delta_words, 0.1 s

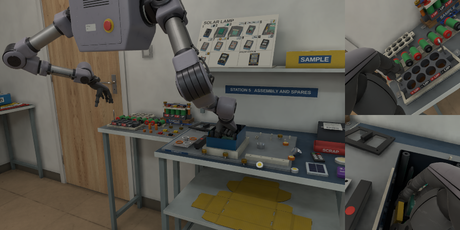R 198 394 1151, -34 92 21, 61 5 79, 12, tips 13 27 124, 22 64 125, 5 45 63, -12 43 56, -28 40 51. L -407 273 1483, 0 100 0, -48 0 -87, 96, tips 15 12 123, 26 -105 124, 5 -106 125, -16 -106 122, -40 -102 103. Base. Camera 451, -1 23 97, 100 3 0

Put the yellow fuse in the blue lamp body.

R left 1 down 1 open 1t500499500i500501500m500500500r500499501l500499501 L right 0t500500500 B500500500
